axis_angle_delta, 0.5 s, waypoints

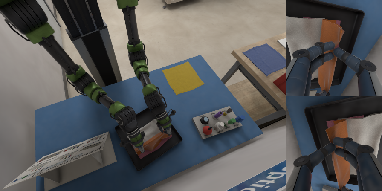R 674 -70 933, 24 0 -97, -97 6 -24, 0, tips 0 -6 144, 12 6 146, -12 7 145. L 672 94 933, 24 0 -97, 97 8 24, 0, tips 0 8 143, 12 -8 145, -12 -7 145. Base. Camera 786 -94 1738, -41 22 -88, 52 85 -3

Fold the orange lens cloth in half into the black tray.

right position: -1.7 0.0 -1.4; rotation: 0.05 -1.00 0.00 4.3; gripper: 0.0; thumb: 0.0 0.5 -0.2; index: 0.0 -0.4 -0.1; middle: 0.0 -0.4 -0.1
left position: -1.7 0.0 -1.4; rotation: 0.05 -1.00 0.00 4.0; thumb: 0.0 -0.2 -0.1; index: 0.0 0.2 -0.1; middle: 0.0 0.3 -0.1
base: 0.0 0.0 0.0
